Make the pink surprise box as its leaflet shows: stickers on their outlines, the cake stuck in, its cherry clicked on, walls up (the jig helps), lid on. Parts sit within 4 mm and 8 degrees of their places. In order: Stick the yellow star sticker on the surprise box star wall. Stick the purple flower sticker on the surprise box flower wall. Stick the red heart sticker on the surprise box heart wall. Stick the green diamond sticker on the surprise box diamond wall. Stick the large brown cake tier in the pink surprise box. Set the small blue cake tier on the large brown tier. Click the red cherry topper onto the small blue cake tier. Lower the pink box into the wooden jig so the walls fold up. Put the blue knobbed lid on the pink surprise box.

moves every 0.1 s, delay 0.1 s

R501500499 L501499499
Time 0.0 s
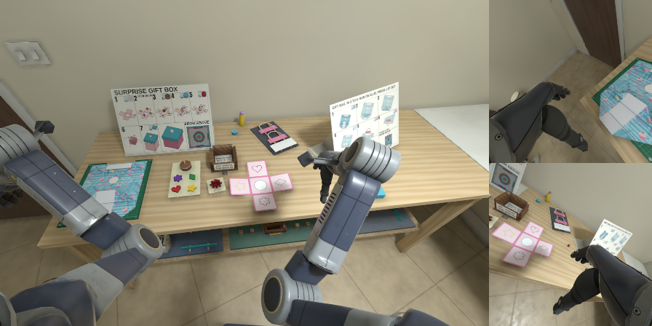C547 R555619345499600501509499600096t515488623i521606624m504606625r487607622l472604602e525621273 L367617326501600505600499496096t515512623i521394624m504394625r487393622l472396602e442617292

Lm500502500
Li498500500m500519499r500511501l500502501
Li496500500m500544485r500542494l502524507
Li495500500m502556462r502564467l506554496
Lm502543456r503553448l507562468
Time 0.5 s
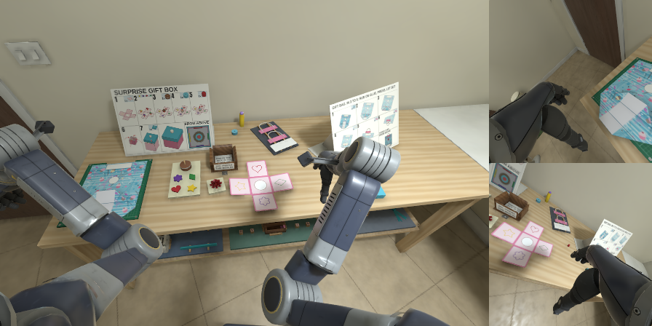C547 R555619345499600501509499600096t515488623i521606624m504606625r487607622l472604602e525621273 L367617326501600505600499496087t515512623i518395624m504426618r487420621l473409608e442617292

Li498500500m502519467r502525453l504539454
Lr501504475l501512464
Lm500501494l501500483
Lt500499500i499501500m500500496r500500497l501500495
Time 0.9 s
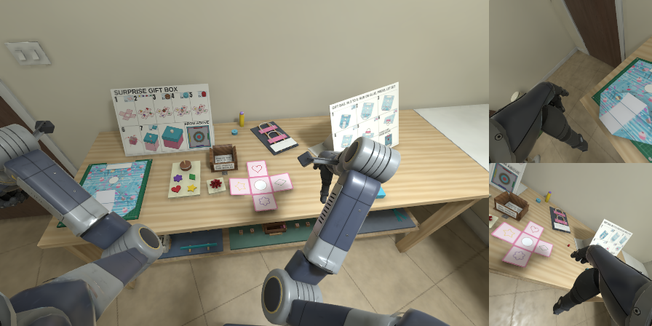C547 R555619345499600501509499600096t515488623i521606624m504606625r487607622l472604602e525621273 L367617326501600505600499496072t515512623i516395624m506456578r490460568l478461564e442617292

L511505505500504500500t500491501i499509501l501500496
L526515515500509501500t500488501i500511501l500500498
L537522521500513501500t500486500i500515497
L540523523500514501500t500488494i500513490
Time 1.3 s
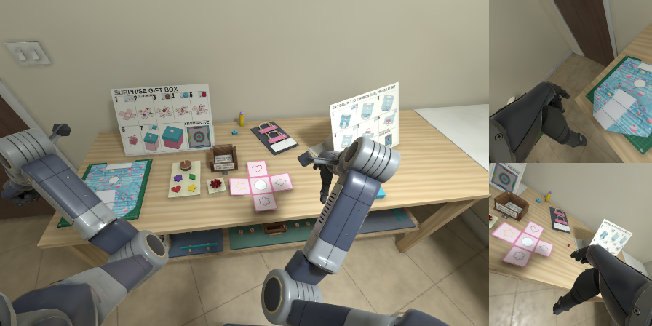C547 R555619345499600501509499600096t515488623i521606624m504606625r487607622l472604602e525621273 L374622331501600505599500487057t515503624i515405625m506456575r490460566l479461560e445620290

L540522523499514500500t500487487i501515483
L539522523499513500500t501488484i501510486
L539523523500513500500t500495491i501503493
L539522523500514500500t499498496i499499500
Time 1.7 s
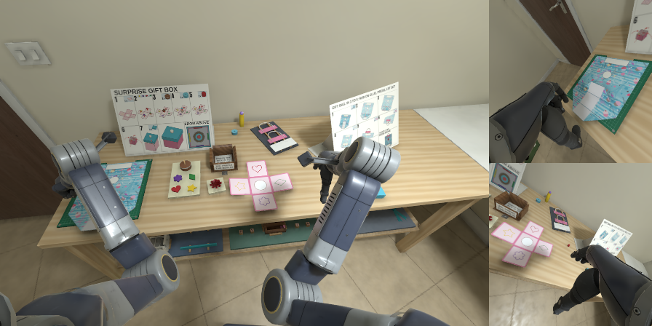C547 R555619345499600501509499600096t515488623i521606624m504606625r487607622l472604602e525621273 L390632342501600503594500467032t516486611i516423608m506456575r490460566l478461560e453626281

L539522523500514500500t499494498i500505499m500500498r500499498l500500499
L539522524500513500500t500497497i500502499m500500499r500499500l501500500
L539523523500513501500t500494499i501507497m500500499r500500499l501500499
L538523523500514501500t501501499i500498500m500500501r500500501l500500501
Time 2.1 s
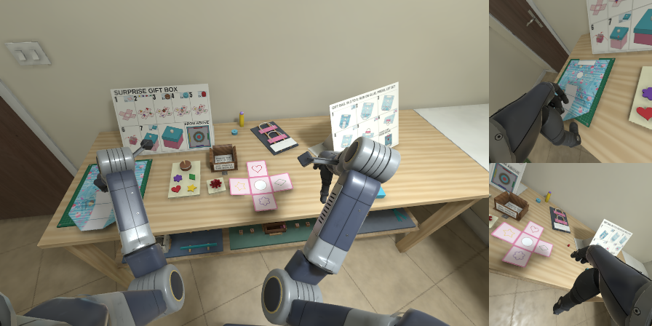C547 R555619345499600501509499600096t515488623i521606624m504606625r487607622l472604602e525621273 L407642353501600503586500449027t515482607i516425608m506456574r490459566l479461559e456629275

L538523523500514500500
L538523523500513500500
L538524522500514500500
L538524522500514500500
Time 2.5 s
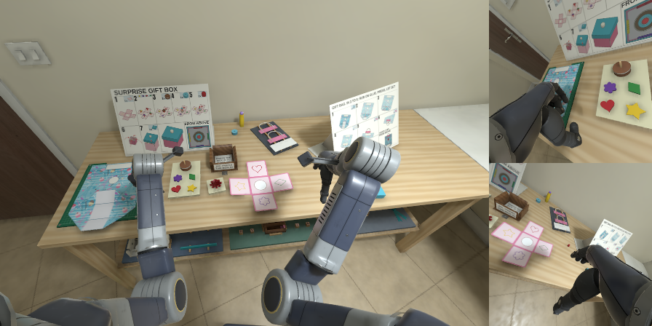C547 R555619345499600501509499600096t515488623i521606624m504606625r487607622l472604602e525621273 L423653363500600501573501432028t516483607i516423608m506456574r490460566l478461560e459630273

L537525522500514500500
L536526522500514501500
L534525520500514501500
L529522517500512500500
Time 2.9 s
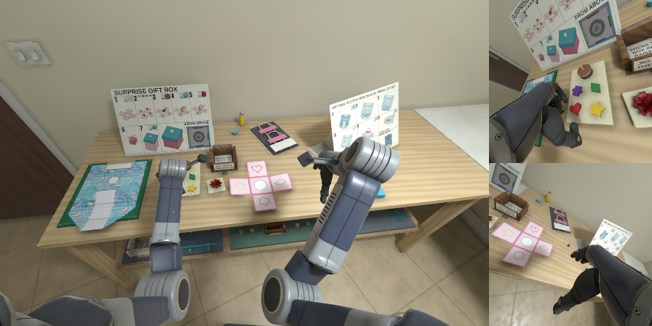C547 R555619345499600501509499600096t515488623i521606624m504606625r487607622l472604602e525621273 L439664373500600500557500418029t516483607i516423608m506456574r490460566l478461560e460629274

L519514510500508500500
L507505503
L501500500
hold
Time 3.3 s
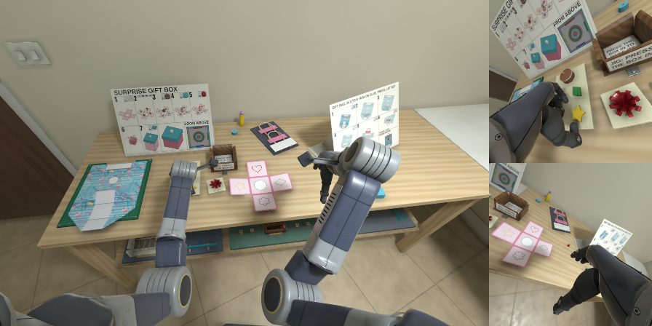C547 R555619344499600501509499600096t515488623i521606624m504606625r487607622l472604602e525621273 L446669377499600500549500413029t516483607i516423608m506456574r490460566l478461560e461628276

R500499499
hold
hold
L500498498
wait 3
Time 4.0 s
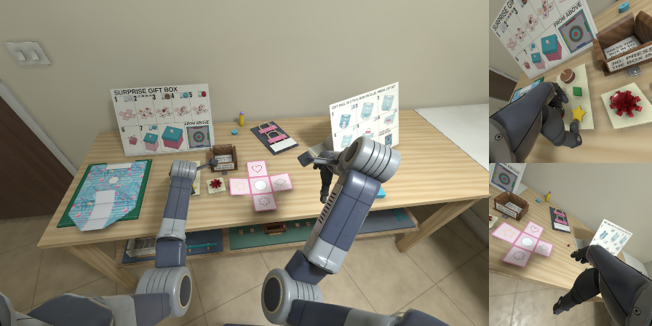C547 R555619345499600501509499600096t515488623i521606624m504606625r487607622l472604602e525621273 L446669377500600500549500413029t516483607i516423608m506456574r490460566l478461560e461628276

L502509500
L503517500500501499500
L502518499
L501513499
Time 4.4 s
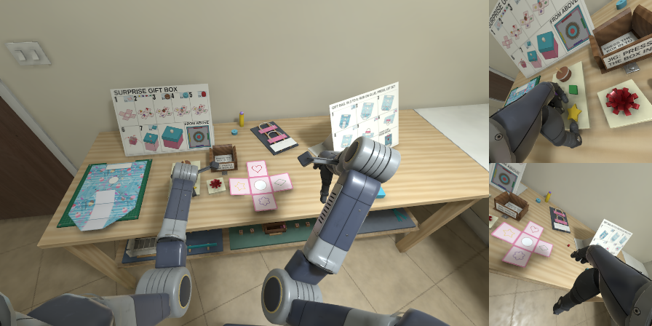C547 R555619345499600501509499600096t515488623i521606624m504606625r487607622l472604602e525621273 L446674378500600500548500412029t516483607i516423608m506456574r490460566l478461560e461628276

L501507499
hold
L500500499
Lt500495499i500504500
Lt501490499i501509500
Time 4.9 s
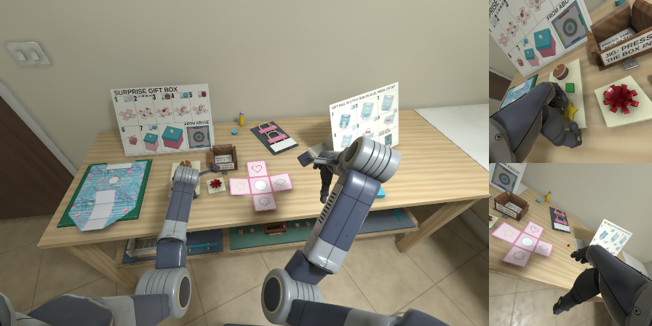C547 R555619345499600501509499600096t515488623i521606624m504606625r487607622l472604602e525621273 L447677378500600500548500412029t516483607i516423608m506456574r490460566l478461560e460628276

Lt500496499i500503499m500500499r500500499l501500499
Lt501495499i501504499m500500497r500500497l501500497
Lt500495498i500504498
Lm500500497r500500497
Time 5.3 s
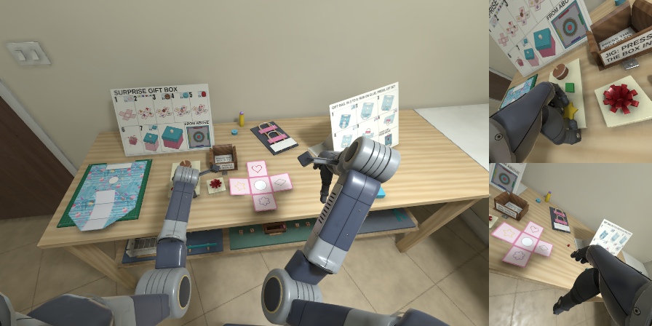C547 R555619345499600501509499600096t515488623i521606624m504606625r487607622l472604602e525621273 L446677378500600500548500412021t517478606i517428607m506456573r490460565l479461559e460628275

Lt500493499i501506499m500500497r500500497l501500497
Li501506499m500500497
Lm500500497r500500497
Lt501492498i501507498m500500497r500500497l500500498
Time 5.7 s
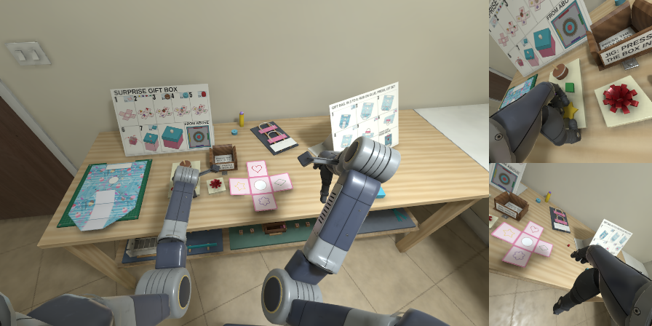C547 R555619345499600501509499600096t515488623i521606624m504606625r487607622l472604602e525621273 L446677378500600500548500412020t517477606i517429607m506456569r490460561l479461555e460628276

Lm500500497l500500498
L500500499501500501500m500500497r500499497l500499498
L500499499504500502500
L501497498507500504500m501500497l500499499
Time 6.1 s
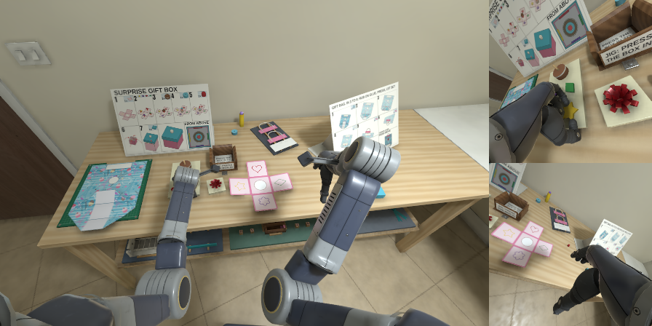C547 R555619345499600501509499600096t515488623i521606624m504606625r487607622l472604602e525621273 L446677378499600501548501412020t517477606i517429607m506456565r490460558l479460553e460628275

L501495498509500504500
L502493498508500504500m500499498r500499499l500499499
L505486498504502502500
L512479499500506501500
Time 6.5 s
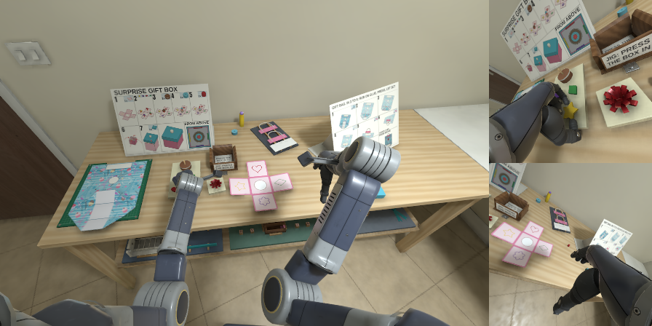C547 R555619345499600501509499600096t515488623i521606624m504606625r487607622l472604602e525621273 L447674378494599512548514413020t517477607i517429607m507455563r490459557l478459552e460631270

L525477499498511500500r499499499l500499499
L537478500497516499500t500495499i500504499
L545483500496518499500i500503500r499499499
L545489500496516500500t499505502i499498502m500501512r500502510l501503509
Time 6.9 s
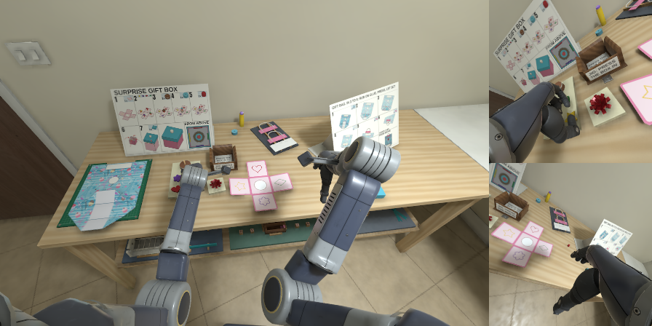C547 R555619345499600501509499600096t515488623i521606624m504606625r487607622l472604602e525621273 L459665378496599510531511405007t518468604i518436605m506455562r490458556l478458551e461631270

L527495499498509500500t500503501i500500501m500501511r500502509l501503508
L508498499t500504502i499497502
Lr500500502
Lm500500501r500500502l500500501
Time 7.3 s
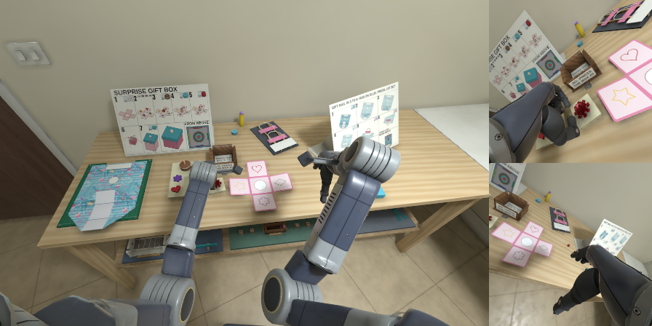C547 R555619345499600501509499600096t515488623i521606624m504606625r487607622l472604602e525621273 L469663378497600507520508402011t517471606i518435607m506456573r490460565l479461559e462629272

L499495499500500500500m500500501r500500501
L496488498
L489484497t499508500i499493500
L479487495t498511501i499489500
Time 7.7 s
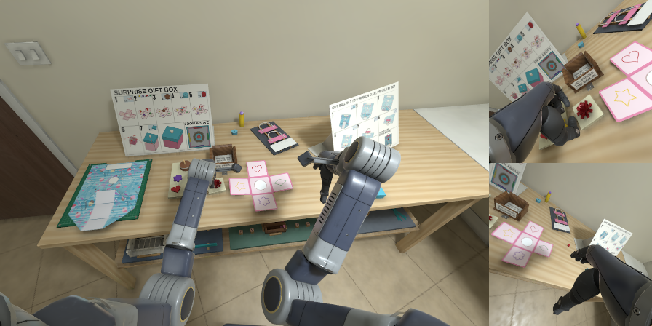C547 R555619345499600501509499600096t515488623i521606624m504606625r487607622l472604602e525621273 L468660378497600507520508402012t517472607i517434608m506456574r490460566l478461559e462629272

L472493494
L472499494t499505500
L479502496
L490501497
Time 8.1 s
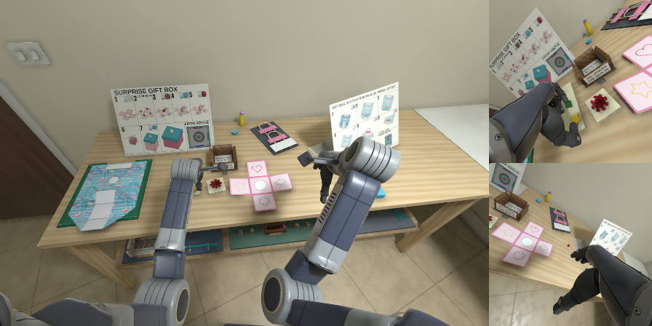C547 R555619345499600501509499600096t515488623i521606624m504606625r487607622l472604602e525621273 L457658376497600507520508402028t515482607i516423608m506456574r490460566l478461559e460630271

hold
L501499499
hold
hold
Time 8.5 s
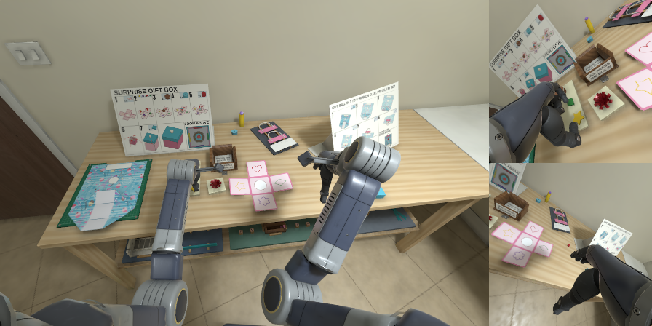C547 R555619345499600501509499600096t515488623i521606624m504606625r487607622l472604602e525621273 L455658375497600507520508402028t516483607i516423608m506456574r490460566l478461559e459631270

L491511503498505499500
L482522506495510499500
L480525506495511499500
L485521504496509499500
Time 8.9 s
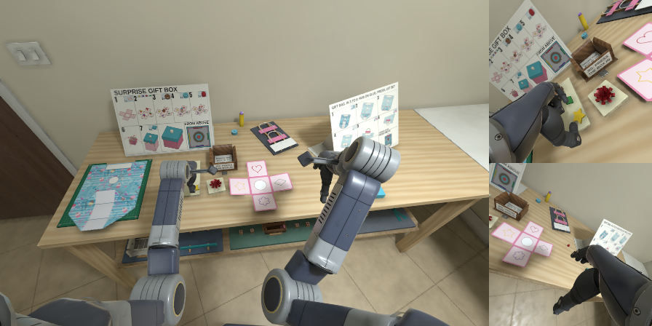C547 R555619345499600501509499600096t515488623i521606624m504606625r487607622l472604602e525621273 L451665377499600503510503401028t516483607i516423608m506456574r490460566l478461559e458630273

L491512501498505499500
hold
hold
L501499499
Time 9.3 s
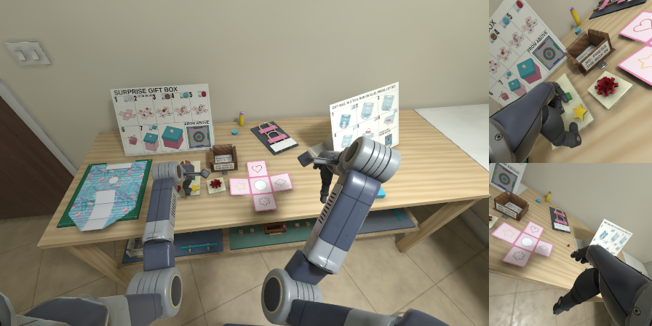C547 R555619344499600501509499600096t515488623i521606624m504606625r487607622l472604602e525621273 L448669377500600500504500400028t516483607i516423608m506456574r490460566l478461559e456629275

L501501500
L504509500
L507516500
L506518499
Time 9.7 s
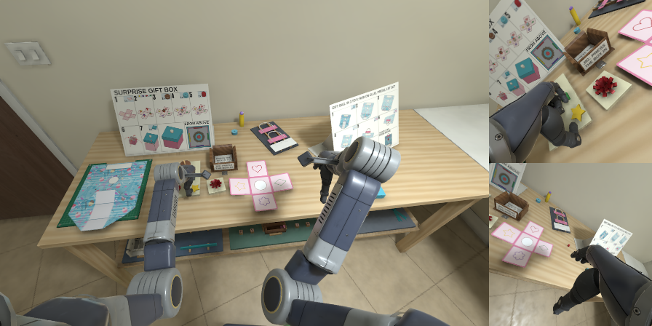C547 R555619345499600501509499600096t515488623i521606624m504606625r487607622l472604602e525621273 L449672378500600500504500400028t516483607i516423608m506456574r490460566l478461559e456629275

L503513499
L501507498
hold
hold
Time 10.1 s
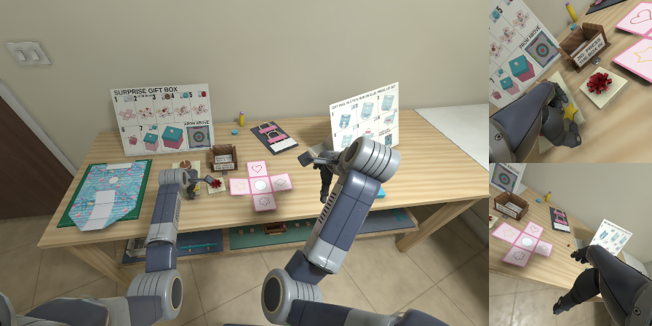C547 R555619345499600501509499600096t515488623i521606624m504606625r487607622l472604602e525621273 L450677378500600500504500400028t516483607i516423607m506456574r490460566l478461559e456629274

Lt501495500i500504500
Lt502489499i501512500
Lt501497499i500503499
L501500499t501496499i501504499m500500497r500500497l501499498
Lt500495498i501504498
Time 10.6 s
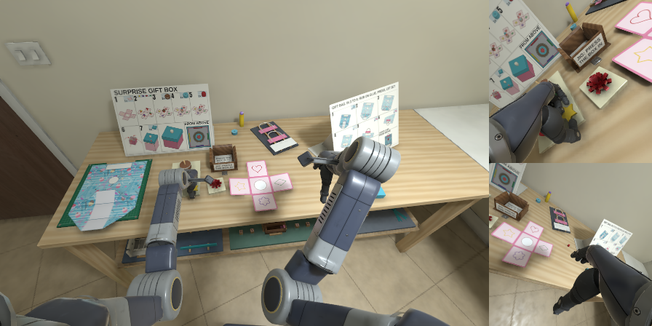C547 R555619345499600501509499600096t515488623i521606624m504606625r487607622l472604602e525621273 L450677378500600500504500400018t517476606i517430607m506456574r490460566l478461559e456629274

Lm500500497r500500497l501500497
L500499500t500494499i500505499m500500497r500500497l501500498
Lt500498500i500502500m500500497l500500498
Lt501500501i500500501m500500497r500500497l500500498
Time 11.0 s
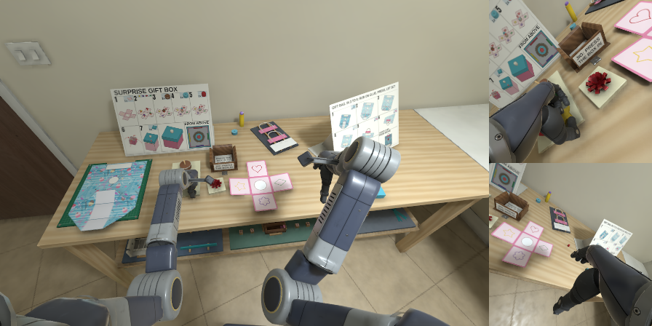C547 R555619345499600501509499600096t515488623i521606624m504606625r487607622l472604602e525621273 L450677378500600500504500400012t517472605i518433606m506456570r490460562l479461557e456629274

L500498499501500500500t501500501i500500501m500500497r500500497l500500498
L500497498505500500500t500503501i500499501m500500506r500500505l500501504
L500497498509500500500t500499500i500503500m500500505r500500505l500500504
L501495497509500500500t500500501i500500501m500500506r500500506l500500505
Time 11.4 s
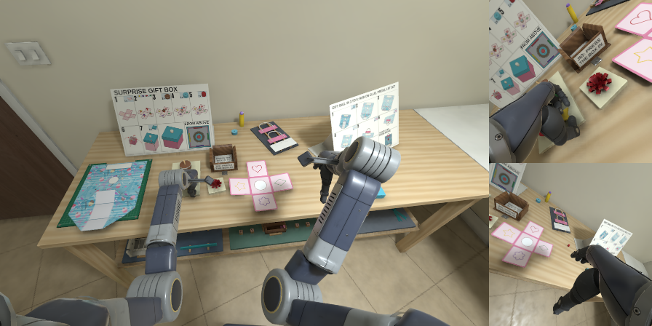C547 R555619345499600501509499600096t515488623i521606624m504606625r487607622l472604602e525621273 L450677378500600503504503400011t518471606i518433607m506456568r490460560l479461555e456630273

L502490498508500500500t500497500i500502500m500500501r500499501l500500501
L509481498503502501500t500501501i500500501m500500502r500500501l500500501
L513478498499503501500m500500501
L509486499499502500500t500502500
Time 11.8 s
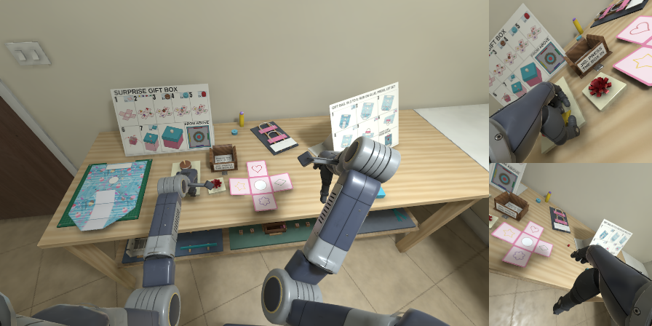C547 R555619345499600501509499600096t515488623i521606624m504606625r487607622l472604602e525621273 L451672378499599513503513401010t518470606i518435607m506456573r490460565l478461559e456632268

hold
L500499499
hold
L500497499
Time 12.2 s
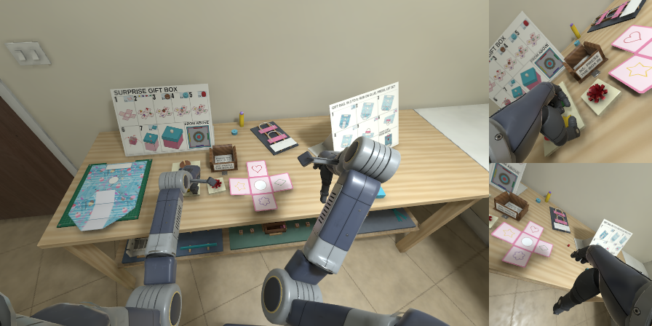C547 R555619345499600501509499600096t515488623i521606624m504606625r487607622l472604602e525621273 L454669377500599512501512401011t518472606i518434608m506456574r490460566l478461560e456632268

L497490499
L492484499t499505500i499495500
L482485499t498511501i499489500
L474491499
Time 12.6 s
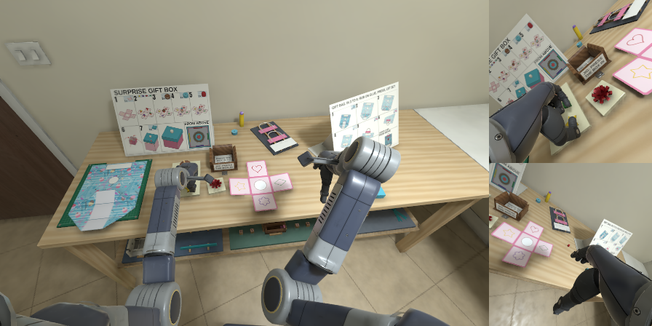C547 R555619345499600501509499600096t515488623i521606624m504606625r487607622l472604602e525621273 L451664377500599512501512401015t517474606i517432608m506456574r490460566l478461560e456631269

L472497500t499507500
L476501500
L486502499
hold
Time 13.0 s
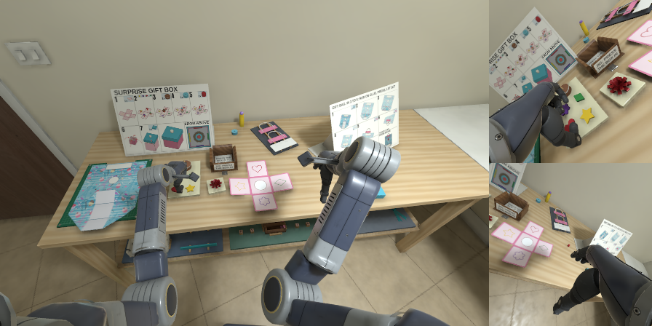C547 R555619345499600501509499600096t515488623i521606624m504606625r487607622l472604602e525621273 L440664377500599512501512401028t516483607i517423608m506456574r490460566l478461560e454631271

hold
hold
hold
L502502500498507501500
L504505501496514501500
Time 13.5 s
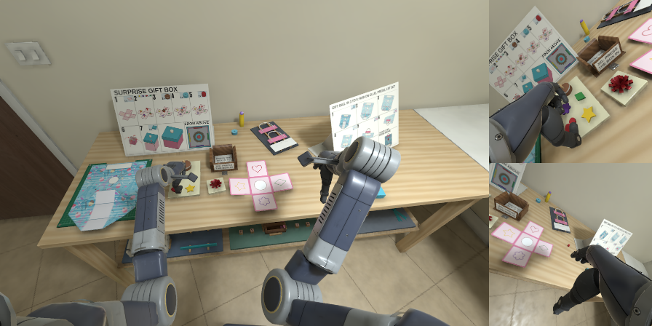C547 R555619345499600501509499600096t515488623i521606624m504606625r487607622l472604602e525621273 L440664377500599512500512401028t516483607i517423608m506456574r490460566l478461560e453631271

L505506502495516501500
L505507501495517501500
L505508501495517501500
L504507500495515500500
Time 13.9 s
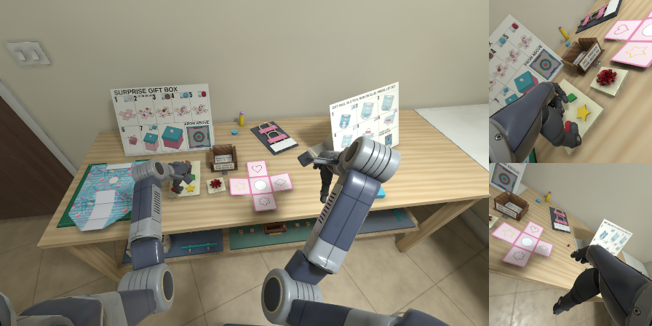C547 R555619345499600501509499600096t515488623i521606624m504606625r487607622l472604602e525621273 L442667378500600504475504403028t516483607i517423608m506456574r490460566l478461560e451629276

L503504500497509500500
hold
hold
hold
L503508497
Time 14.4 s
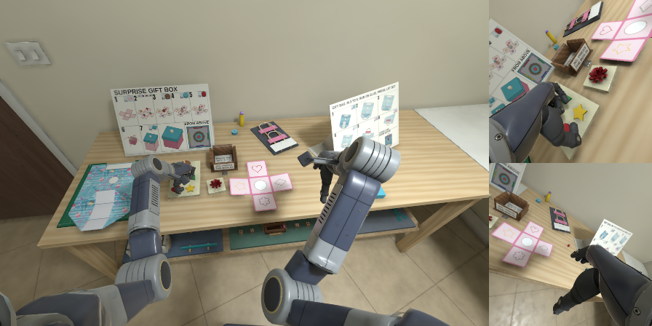C547 R555619344499600501509499600096t515488623i521606624m504606625r487607622l472604602e525621273 L443669378500600500464500407028t516483607i517423608m506456574r490460566l478461560e449626280

L506517496
L506518497
L503513498
L501507499
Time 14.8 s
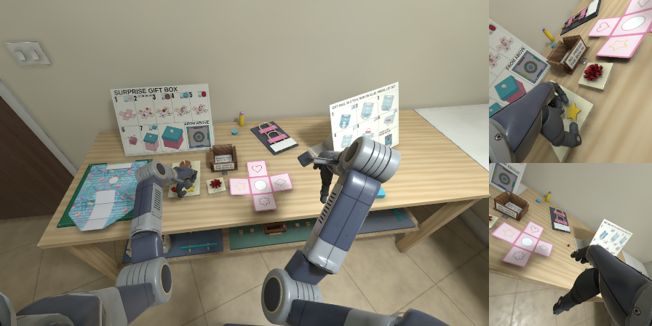C547 R555619345499600501509499600096t515488623i521606624m504606625r487607622l472604602e525621273 L445675377500600500465500406028t516483607i517423608m506456574r490460566l478461560e450627279

hold
Li499499500
Lt501496500i500504500
Lt502489500i501511500
Lt500497500i500503500m500500499
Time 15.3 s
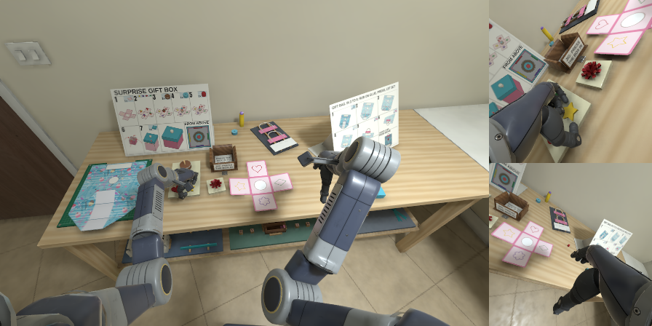C547 R555619345499600501509499600096t515488623i521606624m504606625r487607622l472604602e525621273 L445677377500600500465500406028t516483607i516424607m506456574r490460566l478461560e450627279

Lt500495499i501504499m500500497r500500497l501500497
L500500498t500495498i501505498
Li501506498m500500497r500500497
Lt501494498i501507498m500500497r500500497l501500497
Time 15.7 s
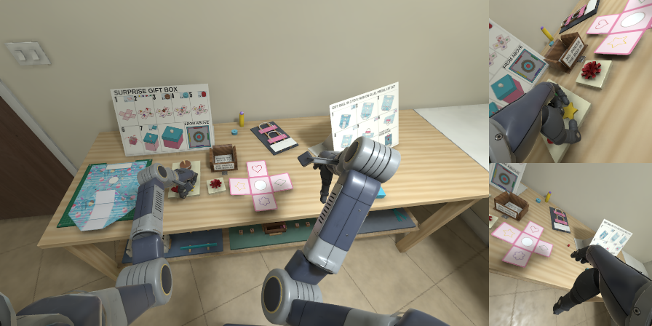C547 R555619345499600501509499600096t515488623i521606624m504606625r487607622l472604602e525621273 L445677377500600500465500406020t517477606i517429607m506456572r490460564l479461558e450627279

Lt501493498i501508498m500500497r500500497
Lm500500497
Lm500500497r500500497l500500498
L500498498504500499500m500500497l500500498
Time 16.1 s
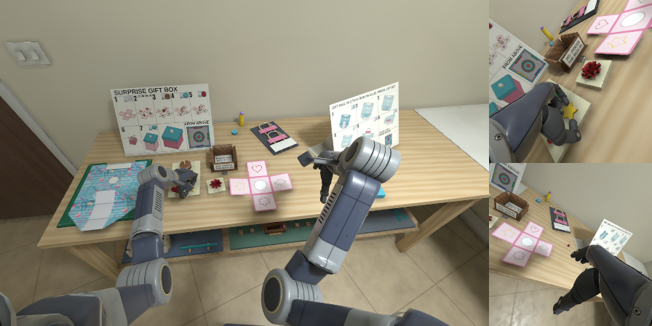C547 R555619345499600501509499600096t515488623i521606624m504606625r487607622l472604602e525621273 L445677377500600500465500406020t517477606i517429607m506456568r490460561l479461555e450627279

L500497498508500497500
L500495498509500496500m500500497r500499498l500499498
L500493498508500497500
L504486499504499499500
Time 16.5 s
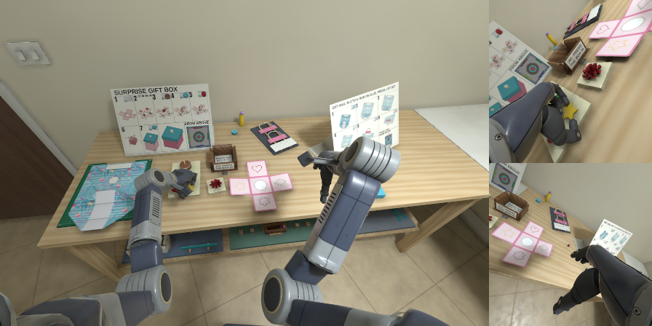C547 R555619344499600501509499600096t515488623i521606624m504606625r487607622l472604602e525621273 L445676377504600509465510407020t517477607i517429608m506456565r490460558l479460553e450629275

L511479501500498500500t500493498m500499499r499499499l500499499
L527478502498496501500
L541481502496495501500
L550486501496495501500r500498499l500499500
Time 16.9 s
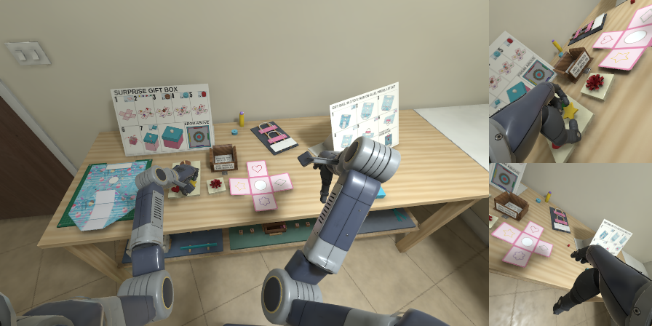C547 R555619345499600501509499600096t515488623i521606624m504606625r487607622l472604602e525621273 L450669378504599511468512406020t517477607i517429608m506455563r490459557l478459551e452630273

L551491501497496501500
L551497501497496501500
L551501502497496500500
L550506503498496500500
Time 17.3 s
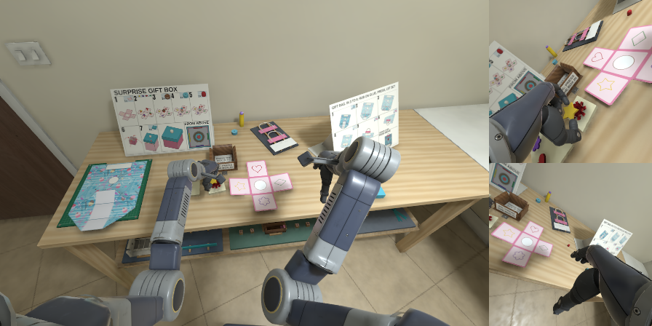C547 R555619345499600501509499600096t515488623i521606624m504606625r487607622l472604602e525621273 L472665379502600506474506404020t517477607i517429608m506455563r490457556l478458551e458629275

L547512504497495501500
L539518505497495501500
L529519506498496501500
L515512503
